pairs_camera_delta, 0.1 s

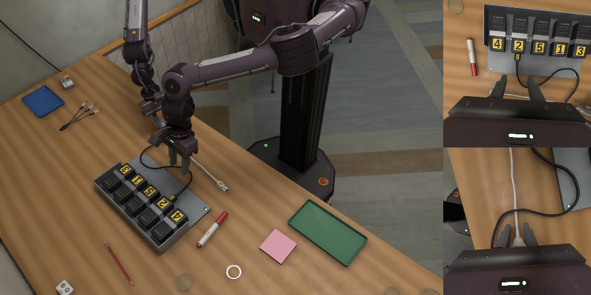R -205 -79 1312, 29 81 51, -80 50 -34, 26. L -125 54 1059, -7 77 64, -71 -49 51, 44. Base. Camera 957, -9 -65 -75

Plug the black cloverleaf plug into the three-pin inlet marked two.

R: position x=-9 y=-28 z=-24 rotation rx=+0.1 ry=+0.0 rz=+0.0 | L: position x=+1 y=-4 z=-3 rotation rx=+0.2 ry=+0.1 rz=-0.2 | base forward=+0 left=+0 turn_left=+0.0
